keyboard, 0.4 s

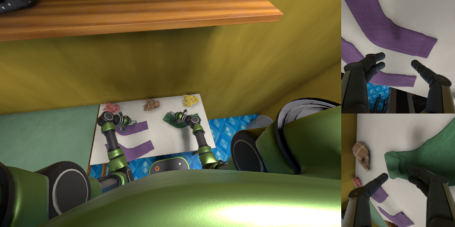R 18 885 411, -48 81 33, 67 58 -47, 42, tips 0 -30 145, 12 29 146, -12 29 147. L -315 833 303, 0 100 0, 89 0 45, 56, tips 0 37 145, 12 -36 146, -12 -36 146. Base. Head -11 63. Camera 945, 0 89 45, 100 0 0

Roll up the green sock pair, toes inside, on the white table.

R> a9 r8 w7 k8 l11
